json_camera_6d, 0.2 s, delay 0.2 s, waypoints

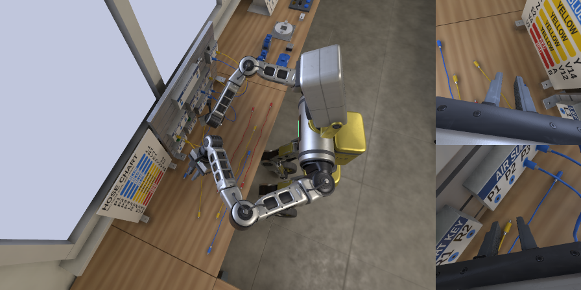R -62 -163 1246, -20 -23 95, 92 -37 10, 30. L -113 133 969, -46 67 58, -59 -72 37, 22. Base. Camera 1155, -6 -41 -91
{"right": {"position": [-0.062, -0.163, 1.246], "rotation": [-0.334, -0.899, -0.284, 0.922, -0.375, 0.101], "gripper": 0.030}, "left": {"position": [-0.113, 0.133, 0.969], "rotation": [-0.667, 0.175, -0.724, -0.590, -0.718, 0.370], "gripper": 0.022}, "base": [0.000, 0.000, 0.000]}

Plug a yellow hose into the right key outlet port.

{"right": {"position": [-0.074, -0.160, 1.259], "rotation": [-0.287, -0.916, -0.279, 0.945, -0.319, 0.074], "gripper": 0.030}, "left": {"position": [-0.109, 0.210, 0.997], "rotation": [-0.496, 0.323, -0.806, -0.808, -0.512, 0.292], "gripper": 0.022}, "base": [0.000, 0.000, 0.000]}
